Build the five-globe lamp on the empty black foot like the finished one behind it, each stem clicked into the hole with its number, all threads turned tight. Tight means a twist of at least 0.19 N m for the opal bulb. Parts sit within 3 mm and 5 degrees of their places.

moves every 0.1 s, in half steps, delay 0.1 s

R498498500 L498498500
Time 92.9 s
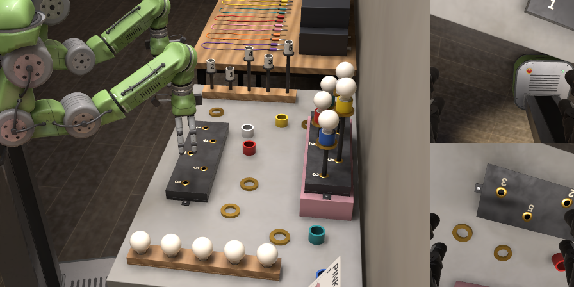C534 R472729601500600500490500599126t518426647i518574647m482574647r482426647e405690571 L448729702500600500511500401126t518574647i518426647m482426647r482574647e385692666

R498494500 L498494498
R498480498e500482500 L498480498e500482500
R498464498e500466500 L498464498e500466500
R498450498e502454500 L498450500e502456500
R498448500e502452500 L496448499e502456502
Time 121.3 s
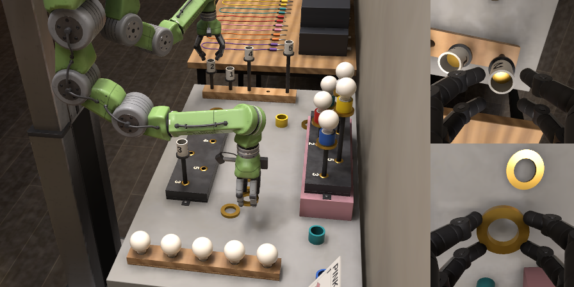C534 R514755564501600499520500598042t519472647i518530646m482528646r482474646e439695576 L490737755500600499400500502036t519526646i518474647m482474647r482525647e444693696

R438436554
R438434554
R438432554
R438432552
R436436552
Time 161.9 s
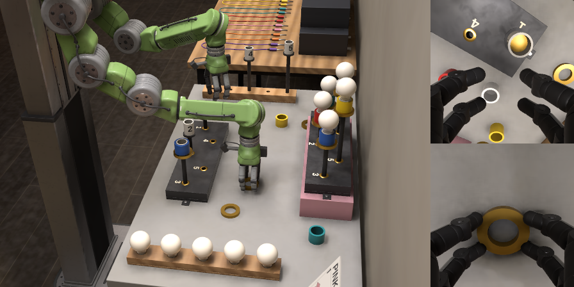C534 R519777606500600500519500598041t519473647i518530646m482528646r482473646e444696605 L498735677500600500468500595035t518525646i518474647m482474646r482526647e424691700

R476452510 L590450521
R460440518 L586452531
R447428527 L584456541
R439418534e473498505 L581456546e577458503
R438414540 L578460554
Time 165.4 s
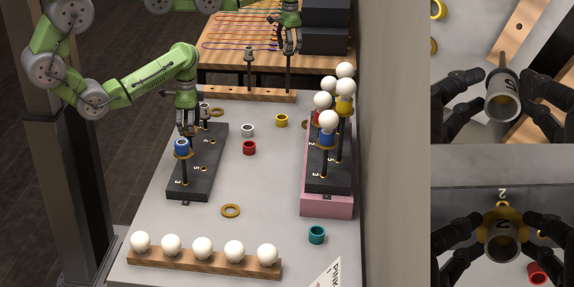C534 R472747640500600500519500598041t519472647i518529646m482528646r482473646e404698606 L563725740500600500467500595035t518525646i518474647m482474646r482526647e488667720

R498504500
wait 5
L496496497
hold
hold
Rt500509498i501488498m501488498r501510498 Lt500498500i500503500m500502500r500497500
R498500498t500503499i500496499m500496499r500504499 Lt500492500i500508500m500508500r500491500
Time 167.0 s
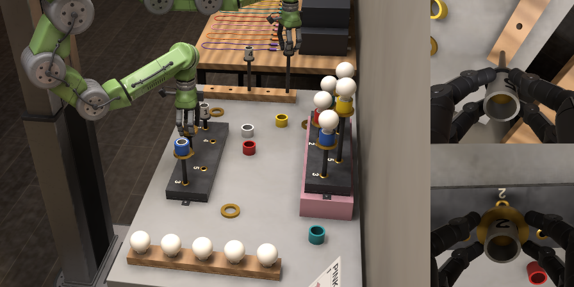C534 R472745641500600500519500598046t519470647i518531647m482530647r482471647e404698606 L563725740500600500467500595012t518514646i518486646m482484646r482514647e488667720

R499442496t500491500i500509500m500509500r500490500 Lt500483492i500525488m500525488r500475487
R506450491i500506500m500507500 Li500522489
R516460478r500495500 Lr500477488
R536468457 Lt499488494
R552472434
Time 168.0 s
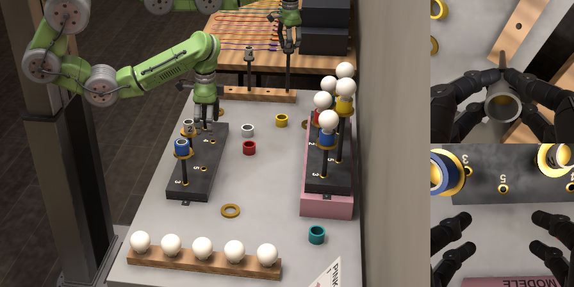C534 R488728613499600501519499598062t519461647i518539647m482539647r482461647e414687606 L563722740500600500467500595002t519509644i518491645m482489645r482511645e488666720

R517508391 L493452495
R507512390 L483464481
R499516388e510498479 L468478462
R491518389e508500479 L452486439e463530467
R482522391 L439486421
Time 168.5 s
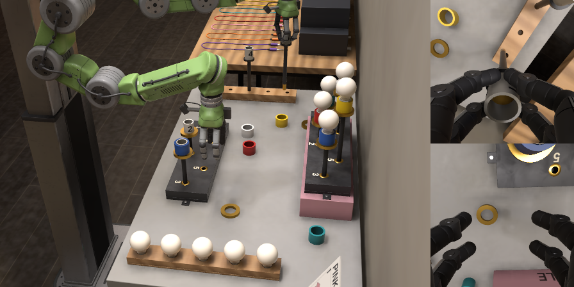C534 R492731584500600501519499598062t519461647i518539647m482539647r482461647e418687601 L559713734500600500467500595002t519509644i518491645m482489645r482511645e485664717

R474526392 L432490409
R467526395 L433486407
R462528400 L435490408
R458530403 L437494406
R451530406 L437494406
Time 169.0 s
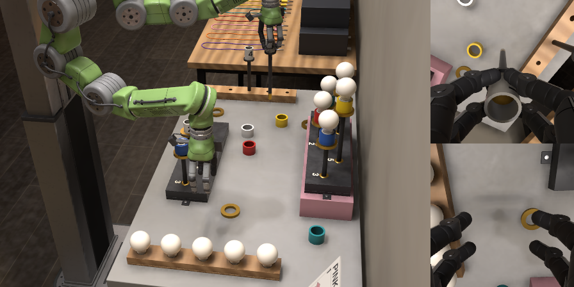C534 R484738555500600501519499598062t519461647i518539647m482539647r482461647e419688594 L542710710501600501467500595002t519509644i518491645m482489645r482511645e469671706

R444532409 L437494406
R440536415 L437496406
R437538420e489502480 L437498404e474498483
R438536433 L439498404
R446534450 L439498404
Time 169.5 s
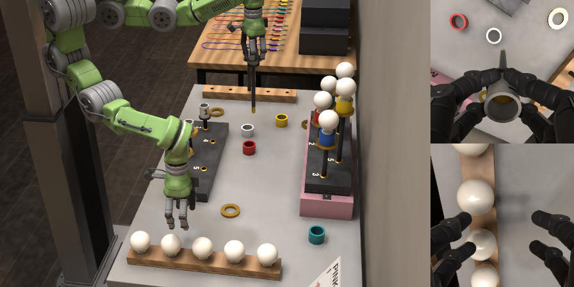C534 R469748532500600501519499598062t519461647i518539647m482539647r482461647e417690588 L525709684500600501467500595002t519509644i518491645m482489645r482511645e454672697

R463530469 L439500404e466500476
R478524484 L441500407e471506477
R490514496 L441502405e473504477
R498504502e500500502 L441502407e480504476
Re500494500 L439504406e484504475
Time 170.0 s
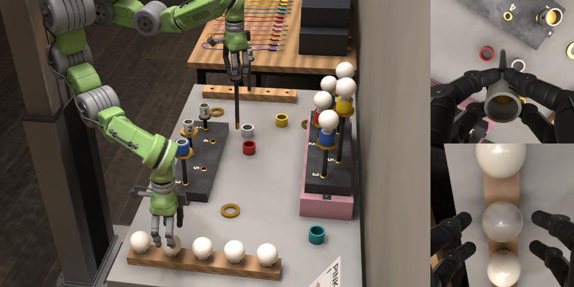C534 R462754525500600500519500598062t519461647i518539647m482539647r482461647e415693586 L510709658501600501467500595002t519509644i518491645m482489645r482511645e444673690

L437504406e486502475
L437504406e486500473
L437506408e491500472
L436508410
L439510417
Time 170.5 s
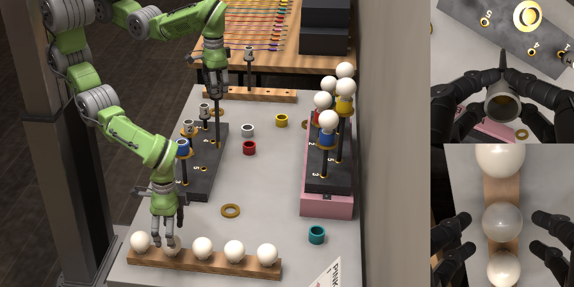C534 R462755525500600500519500598062t519461647i518539647m482539647r482461647e415692587 L493711633501600501467499595002t519509644i518491645m482489645r482511645e440673683

L447512430
L458512448
L473514471
L486516487
L496510499
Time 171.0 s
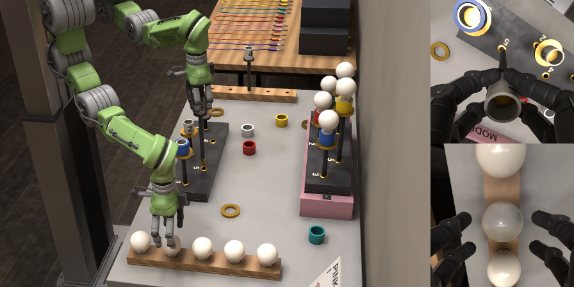C534 R462755525500600500519500598062t519461647i518539647m482539647r482461647e415692587 L482715618500600501467500595002t519509644i518491645m482489645r482511645e438674677

hold
hold
L498498502
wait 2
L499498504
R499496504 L501498506
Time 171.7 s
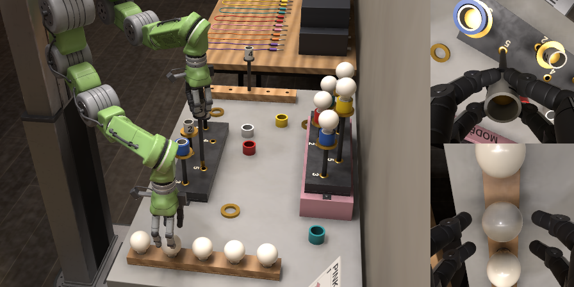C534 R462755525500600500519500598062t519461647i518539647m482539647r482461647e415692587 L482716617500600500467500595002t519509644i518491645m482489645r482511645e438675677

hold
hold
hold
L498502502
L498506500
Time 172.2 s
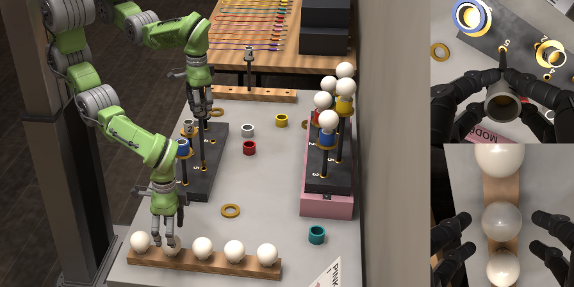C534 R462754525500600500519500598062t519461647i518539647m482539647r482461647e415692587 L482716618500600500467500595002t519509644i518491645m482489645r482511645e438675677

L500508500
L500506502
L499504504
L497502504
R497498504 L498502502
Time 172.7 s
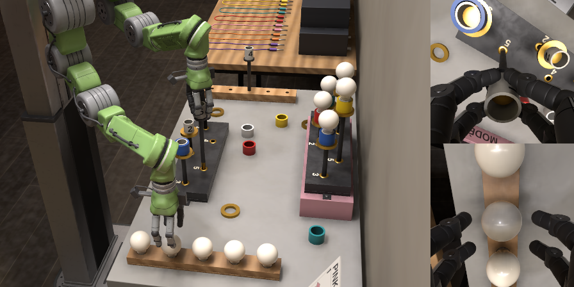C534 R462754525500600500519500598062t519461647i518539647m482539647r482461647e415692587 L483718618500600500467500595002t519509644i518491645m482489645r482511645e438676677

L498504502
L498506502
L497508504
L499508504
L500508502
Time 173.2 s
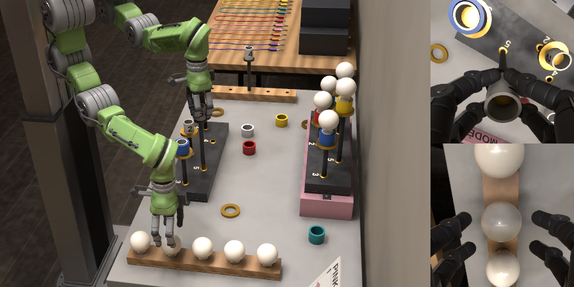C534 R462754526500600500519500598062t519461647i518539647m482539647r482461647e415692587 L482720618500600500468500595002t519509644i518491645m482489645r482511645e438677677

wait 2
L497498504
hold
L497500504
R500506500 L498508502
R500514498e503500496 L498516502e502518498
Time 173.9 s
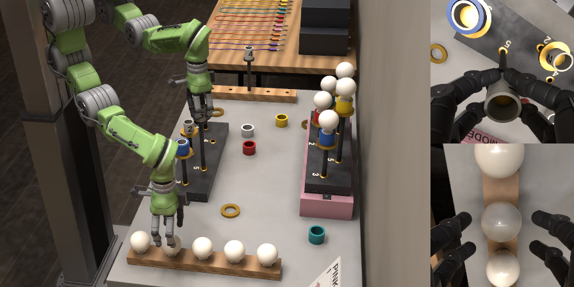C534 R462754526500600500519500598062t519461647i518539647m482539647r482461647e415692587 L483721618500600500467500595002t519509644i518491645m482489645r482511645e438678678

R500524500 L500524502
R500530502 L500528502
R500528502 L497526504
R497524504 L495534505
R500516502 L495536505
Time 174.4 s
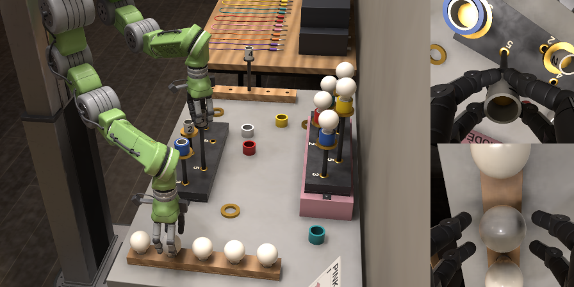C534 R462760525500600500519500598062t519461647i518539647m482539647r482461647e415693586 L483725617501600499468501595002t519508644i518491644m482490644r482512645e438681677

R502510500
L497526506
L497514506
L497506506
L497498504
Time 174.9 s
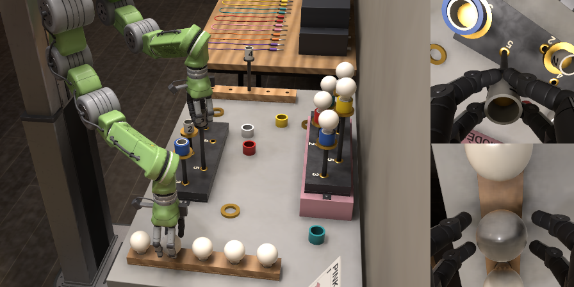C534 R462764525500600500519500598062t519461647i518539647m482539647r482461647e415694586 L483725617501600499468501595001t520508644i518491644m482490644r482512645e438681677

L497496504
L497494504
hold
hold
hold
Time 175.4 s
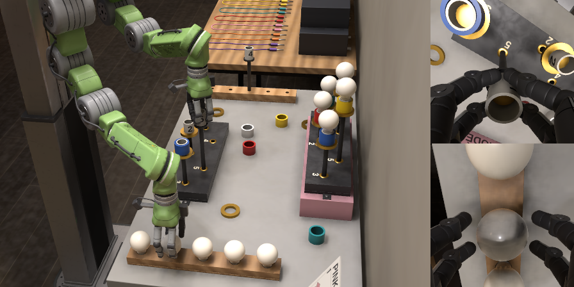C534 R462764525500600500519500598062t519461647i518539647m482539647r482461647e415694586 L483725618500600500468500595001t520508644i518491644m482490644r482512645e437681678

Rt500506500i500494500m500494500r500506500 Lt499491496i500516492m500516492r500480491
Rt500511500i500489500m500489500r500511500 L498496502t499503500i500502498m500503498r500494497
Rt500512500i500488500m500488500r500512500 Lt499516502i500486502m500487502r500511501
Rt500511500i500489500m500489500r500511500 Lt499520502i500480502m500481502r500517501
Rt500504499i500495499m500495499r500505499 Lt499520502i500478502m500480502r500518501
Rt500506497i500490497m500490497r500509497 L497498504t499510501i500488501m500488501r500512501
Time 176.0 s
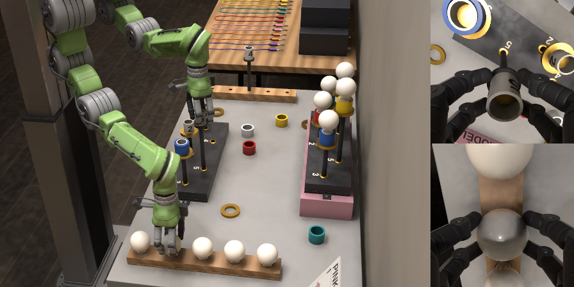C534 R462763525500600500519500598041t519472647i518529647m482529647r482472647e415694586 L483724617500600500467500595031t519525646i518478646m482477646r482523646e437681678

Rt500509497i500486496m500486496r500513496 L499482504t500502500i500496500m500496500r500504500
Rm500487496 L499464504
Ri500488497m500488497r500512497 L498452502m500501500r500499500
L499448504
L511456508
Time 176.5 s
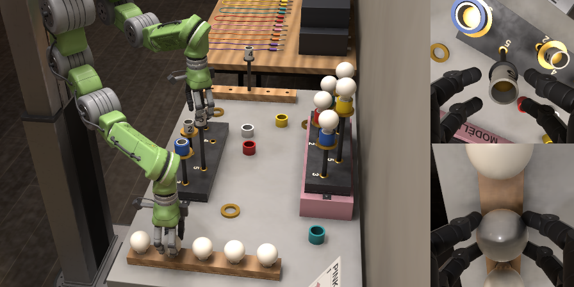C534 R462764525500600500519500598040t519472646i518528646m482527646r482472646e415694586 L483716618500600500467500595044t519530646i518470646m482470646r482530646e438676677

L524470514
L549488525
R500496502 L571504534
R500480502 L583524538
R500462502 L583542537
